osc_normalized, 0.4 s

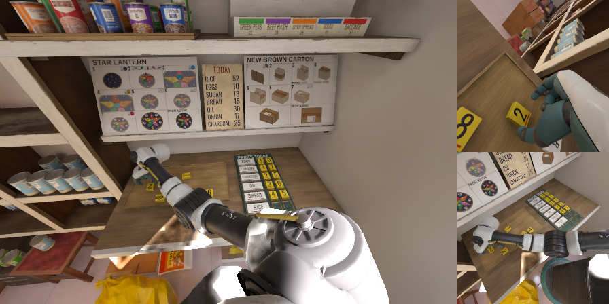R 671 -118 59, 15 -8 -98, 57 82 2, 32, tips 15 15 125, 15 79 126, 7 44 74, -10 40 66, -22 39 59. Base. Head -45 40. Camera 53 -63 660, 54 -54 -65, -71 -71 0

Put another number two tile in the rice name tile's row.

[0.028, -0.015, -0.087, 0.002, 0.001, -0.013, 0.48, 0.001, 0.027, -0.003, 0.000, -0.027, -0.003, 0.000, 0.000, 0.000, 0.000, 0.006, -0.001, 0.000, 0.000, 0.000, 0.000, 0.000, 0.000, 0.000, 0.000]
